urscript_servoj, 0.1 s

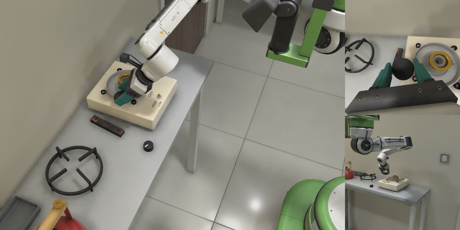R joints 25 94 -111 98 -132 51 78, 904 197 140, 63 20 -76, 29 -96 -1, 57. Torso joints 516. Base. Camera 402 950 1109, 24 -59 -77, -92 -39 1
servoj([0.4364, 1.6419, -1.9364, 1.7035, -2.3012, 0.8881, 1.3553])
rq_move(100)
set_torso([0.516])
set_base([0.000, 0.000, 0.0000])

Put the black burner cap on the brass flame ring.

servoj([0.5146, 1.6788, -1.9405, 1.6936, -2.2591, 0.8674, 1.3286])
rq_move(127)
set_torso([0.515])
